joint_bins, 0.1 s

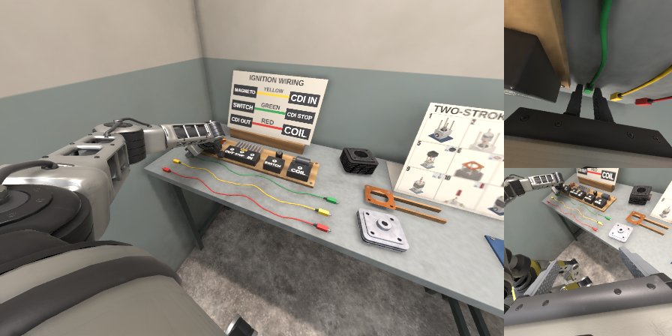R joints 9 65 44 138 -55 94 -3, 265 -235 311, 34 69 -64, 88 -48 -5, 110. L joints 66 59 -83 62 39 -87 -68, 456 620 17, -12 73 -67, -99 -16 0, 20. Torso joints 385. Base. Head 35 40. Camera 110 48 448, 63 44 -64, 57 -82 0

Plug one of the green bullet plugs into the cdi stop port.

128 128 128 128 128 128 128 255 128 128 128 128 128 128 128 47 128 128 128 128 128 128
